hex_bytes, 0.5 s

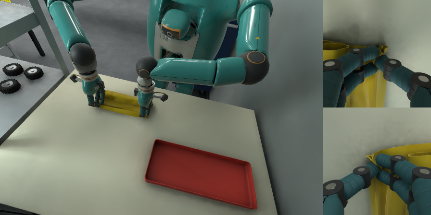R -215 532 434, 0 100 0, 19 0 98, 0, tips 0 -6 146, 12 6 147, -12 6 147. L -12 532 397, 0 100 -1, -19 -1 -98, 0, tips 0 6 146, 12 -6 147, -12 -6 147. Base. Camera 552, 9 77 63, 99 -11 0

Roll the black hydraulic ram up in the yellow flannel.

7F98846D3800800800FFF8008008008008008008008008007FF78B6CD800800800FFF800800800800800800800800800800800800
